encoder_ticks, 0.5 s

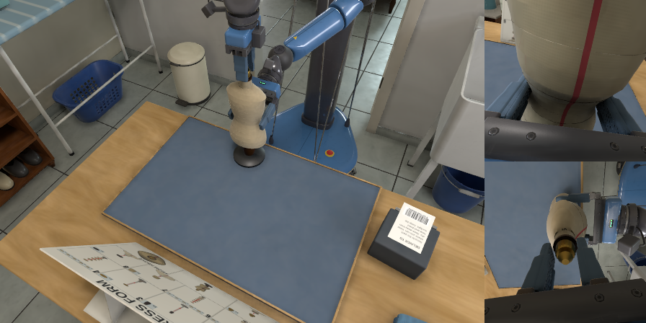R joints -20 58 44 0 -103 -77, 684 7 327, -1 -1 -100, -99 -12 1, 33. L joints -28 18 58 -84 -27 -89, 686 6 168, 96 0 -27, 0 -100 0, 86. Torso joints 835. Base. Camera 1269 346 821, -53 -33 -78, -48 88 -5
1817,2711,2546,2046,880,1174,33,1728,2250,2704,1094,1738,1040,86,835,0,0,2048

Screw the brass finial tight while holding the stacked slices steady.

1816,2706,2556,2044,880,408,33,1728,2250,2703,1094,1738,1040,83,835,0,0,2048
